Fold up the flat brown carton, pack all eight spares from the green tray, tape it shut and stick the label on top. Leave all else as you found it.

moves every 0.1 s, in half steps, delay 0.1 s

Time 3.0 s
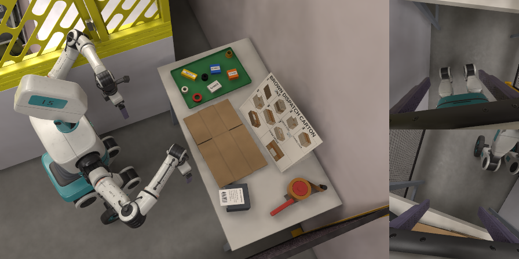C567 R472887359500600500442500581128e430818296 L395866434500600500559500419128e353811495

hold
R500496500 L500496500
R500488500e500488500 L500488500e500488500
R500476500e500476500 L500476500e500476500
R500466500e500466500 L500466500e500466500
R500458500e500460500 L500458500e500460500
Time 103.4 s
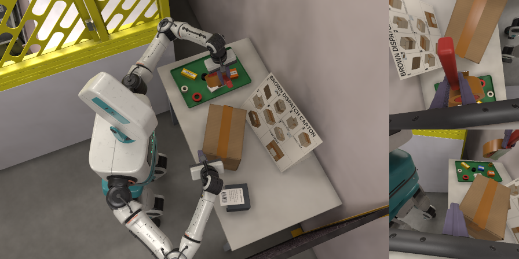C567 R495841361487570571598500518000e467812250 L530829442521597493406518471022e468796494

B503499421
L499496499 B502500421
B502500422
R499500501 B503500424
B503500427
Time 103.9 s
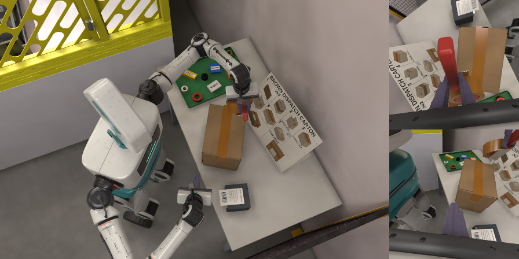C567 R490841336509570571599500488000e430812238 L548829402518597486402518500022e505796470

B502500431
B502500436
B502500441
B502500448
B502500456
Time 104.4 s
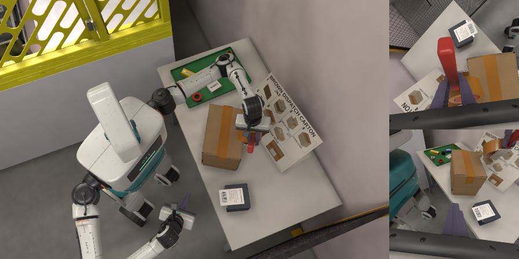C567 R481841317526570567593500464000e399812237 L553829367514597483405518524022e527796445

B501500464
L500498503 B501500472
R501500501 B501500481
R501500501 L500498503 B501500490
B504500499
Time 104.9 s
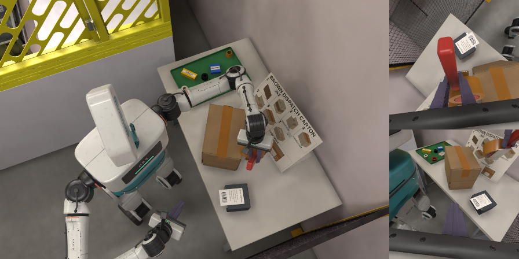C567 R476841310532570564589500455000e388812238 L552829354513597481407519533022e534796433

L499496504 B516500506
B532500512
B543500515
B544501515
B535501512
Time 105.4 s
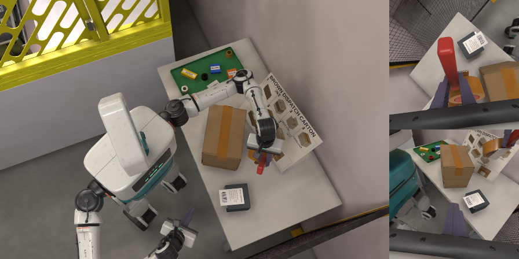C567 R492841302529570566591500459000e406812226 L566829348513597482406518529022e544796427

B520500507
hold
hold
L497496503501498499500
hold
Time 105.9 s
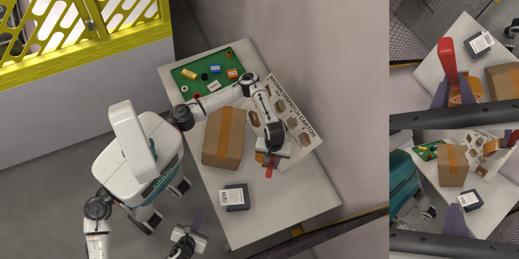C567 R495841300528570566592500461000e411812222 L569828347514597482406519527022e547796425

hold
R500500500
hold
hold
L518518490513508496500
L535540478524518490500
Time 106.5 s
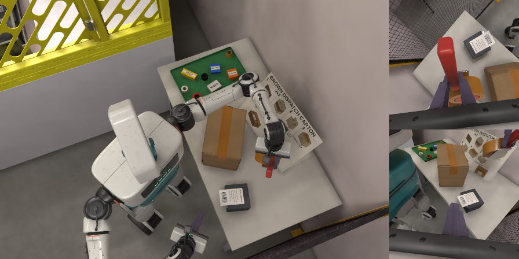C567 R496841300528570566592500460000e411812222 L570829347515597483406519528022e548796423

L544550473527522487500
L544550473528520486500
L544552475528520486500
L544558475527522487500
L544566475527520487500
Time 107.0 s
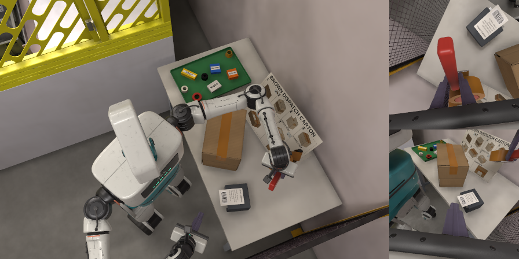C567 R496841300528570566592500460000e411812222 L582844340525597504416519551022e553798407

L544572475528520486500
L544576473528520486500e506514442
L544578473527520487500
L542582474527520487500
L541584475527520487500
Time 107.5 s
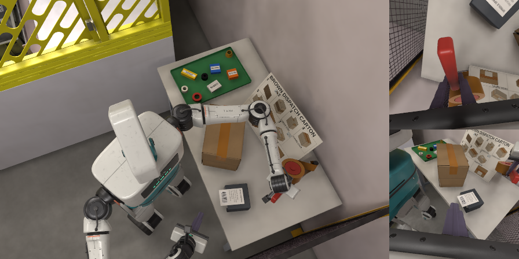C567 R496841300528570566592500460000e411812222 L594865333538590522430512570022e555804390

L539586477524520487500
L538586476524518487500
L538586476524518487500
L536586477521518487500
L521592487513510490500
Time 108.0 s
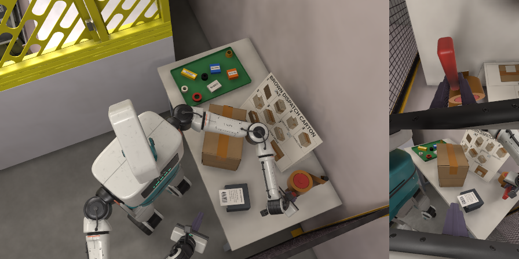C567 R496841300528570566592500460000e411812222 L605890326551579533445501583022e551817372

L506592497e480546463
L501562501
L501528501
L500512500
L499514501501500499514
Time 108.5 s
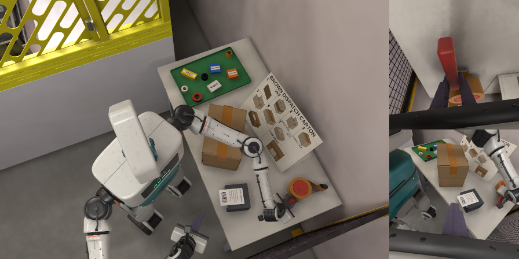C567 R496841300528570566592500460000e411812222 L607908325554577534447500585022e548825366

L500508500501500499503
L500502500500500500528
hold
hold
hold
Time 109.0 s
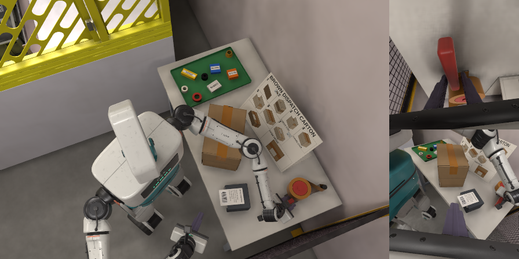C567 R496841300528570566592500460000e411812222 L607909325554577534447500585044e548826366

L496496499
L480472489
L467446479
L463434478
L467436479501500501505
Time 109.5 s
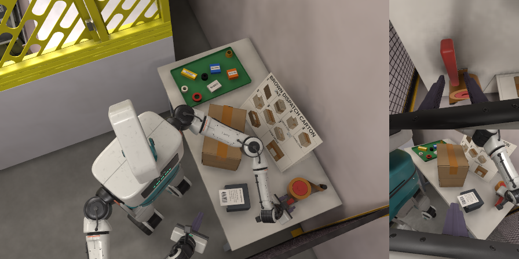C567 R496841300528570566592500460000e411812222 L602901322555577533447501585050e549821367

L480460489
L493488496
L500500500501500499497
hold
L500502500500500500500
